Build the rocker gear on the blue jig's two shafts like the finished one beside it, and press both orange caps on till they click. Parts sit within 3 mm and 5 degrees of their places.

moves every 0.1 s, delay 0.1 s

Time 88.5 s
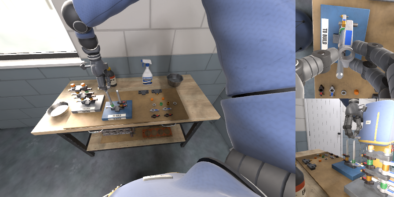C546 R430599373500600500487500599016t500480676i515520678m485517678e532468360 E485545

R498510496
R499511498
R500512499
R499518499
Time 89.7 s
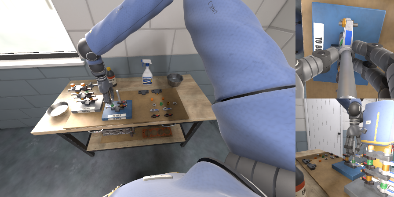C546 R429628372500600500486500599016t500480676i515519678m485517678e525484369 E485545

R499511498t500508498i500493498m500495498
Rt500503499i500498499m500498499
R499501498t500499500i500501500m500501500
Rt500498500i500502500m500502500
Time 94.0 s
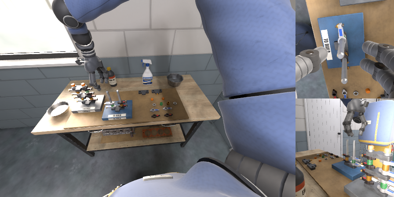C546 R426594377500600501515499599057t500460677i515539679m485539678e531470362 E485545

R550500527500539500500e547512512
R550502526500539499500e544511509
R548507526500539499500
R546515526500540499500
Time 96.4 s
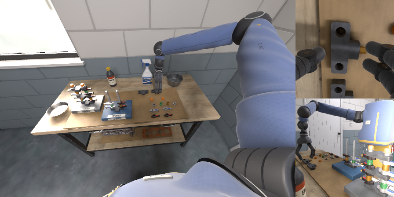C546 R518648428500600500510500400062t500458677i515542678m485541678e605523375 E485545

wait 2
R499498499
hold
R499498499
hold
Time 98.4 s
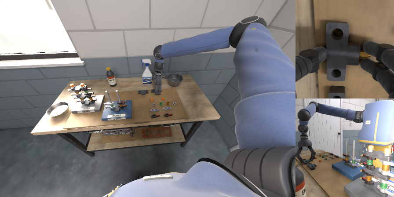C546 R517654428500600500510500400054t500461677i515537678m485537678e604526376 E485545

Rt500506499i500497499m500497499
Rt500516497i500491497m500492498
Rt500525494i500486496m500486496
Rt500523493i500484496m500485496
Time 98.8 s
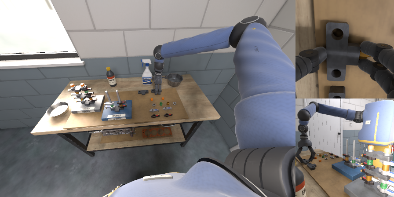C546 R517654428500600500510500400048t500463676i515533678m485533678e604526376 E485545

Rt500523493i500482495m500483495
Rm500483496
hold
Rt500522494i500483496
hold
R500497499
R499490499
R498480498t500521494i500484496m500484496
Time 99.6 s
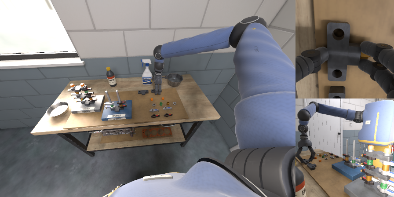C546 R517654428500600500510500400046t500464676i515533678m485533678e604526376 E485545

R494465494t500520494m500485496
R488455489t500519495e497477496
R477454479i500485496
R467459470
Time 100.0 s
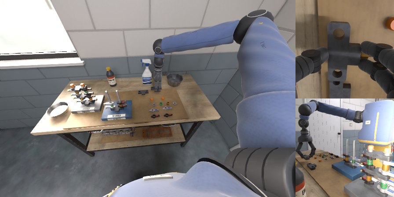C546 R515642426500600500510500400046t500464676i515533678m485533678e604520374 E485545

R463464466
R461463466e478481502
R462464465e478479501
R462463465e477480501
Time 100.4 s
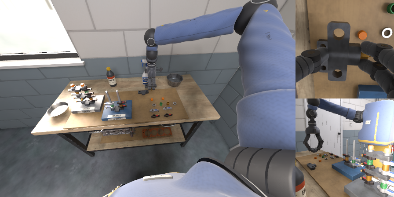C546 R500626413500600501510501400046t500464676i515533678m485533678e598511374 E485545

R463463465e476481501
R463464465e475481500
R462465465e473481500
R461465465e470477498
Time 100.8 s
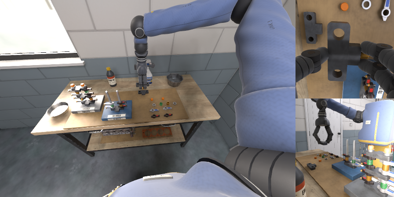C546 R484611398500600501510501400046t500464676i515533678m485533678e588501374 E485545

R459469463e464459489
R458474461e459452483
R457480460e460468489
R456486459e461486497
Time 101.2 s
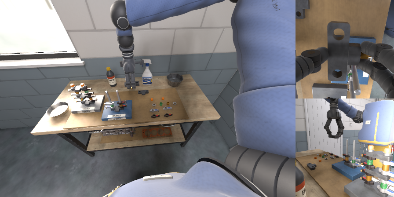C546 R467598382500600501509501400046t500464676i515533678m485533678e572484370 E485545

R459493462e463495501
R464496467e466499501
R473497475e475501501
R483497483e483501500
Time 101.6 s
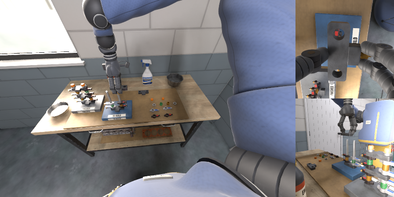C546 R450595366500600501509501400046t500464676i515533678m485533678e555479369 E485545

R491497491
hold
hold
hold
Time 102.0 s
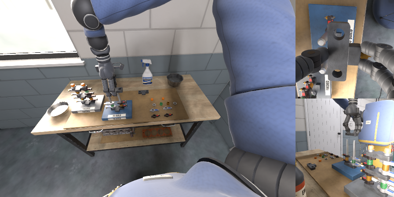C546 R446595362500600500509500400046t500464676i515533678m485533678e551478369 E485545

hold
R499498498
R499499498
R500499498
hold
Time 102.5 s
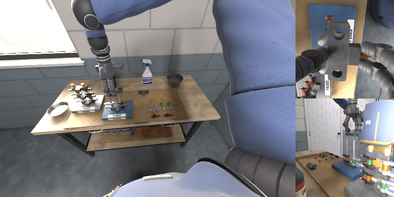C546 R446595362500600500509500400046t500464676i515533678m485533678e551479369 E485545

hold
R499498498
hold
R496499501
R492501506
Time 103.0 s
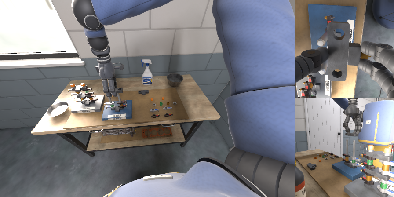C546 R446595362500600500509500400046t500464676i515533678m485533678e551479369 E485545

R487503511
R483504514
R484505513
R488506510
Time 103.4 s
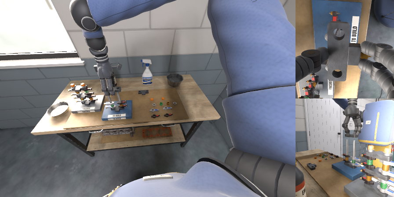C546 R441597367500600500509500400046t500464676i515533678m485533678e546481370 E485545

R492507505
R497508501
R499510499
R500513499e497508504
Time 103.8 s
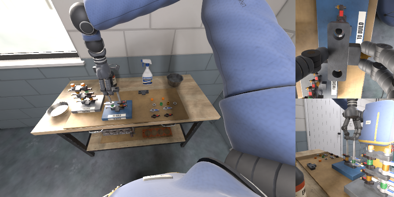C546 R438601370500600500510500400046t500464676i515533678m485533678e543484371 E485545

R499518499e495510505
R499525498e494516508
R499530498e495521510
R500532499e494522510
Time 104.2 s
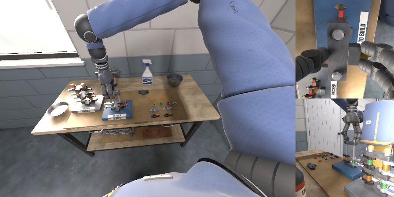C546 R438610370500600500510500400046t500464676i515533678m485533678e541488374 E485545

R500530498
R499526498
R500521498
R500514498
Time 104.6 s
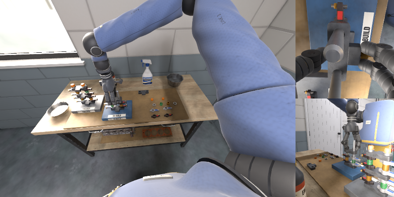C546 R438624370500600500510500400046t500464676i515533678m485533678e539497377 E485545

R499508499t500510498i500493499m500493499
Rt500499500i500499500m500499500
Rt500498500i500501500m500501500
Rt500498500i500503500m500503500
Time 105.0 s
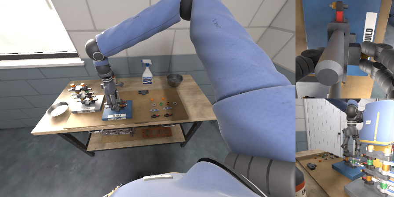C546 R438629370500600500510500400048t500463677i515534678m485534678e538500379 E485545

R500500499500500499500t500497500i500504500m500504500
Ri500504500m500504500
R499499498
Ri500503500m500503500
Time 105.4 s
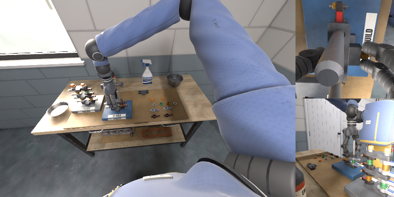C546 R438629370500600500510500400054t500460677i515537678m485537678e538500379 E485545

hold
Rm500502500
hold
hold
R500490499
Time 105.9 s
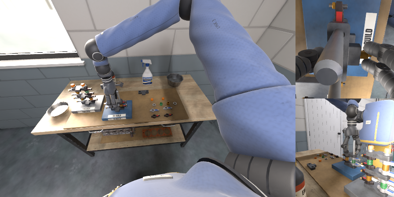C546 R438629370501600500510500400057t500459677i515539678m485539678e537500379 E485545

R503482499
R517479500e522486496
R535481502e538486496
R550487504e551492497
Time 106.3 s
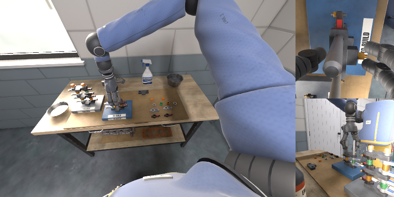C546 R443622370500600500510500400058t500459677i515539678m485540678e542496377 E485545

R557495504t500504500i500496500m500496500e557498498
R558507503t500512500i500488500m500489500e555506499
R556517501t500512500i500488500m500488500e552512500
R554524499t500506500i500490500m500489500e550518500
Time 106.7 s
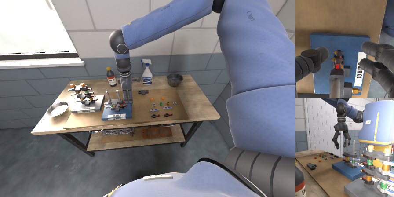C546 R468623373500600500510500400044t500467677i515533678m485533678e565494376 E485545

R553526499500501499500t500505498i500496499m500496499e549519498
R553527499t500503500i500497500m500498500e549521496
R552528498t500505499i500496499m500497499e548522495
R545531498500501500500t500512497i500491498m500491498e540522495
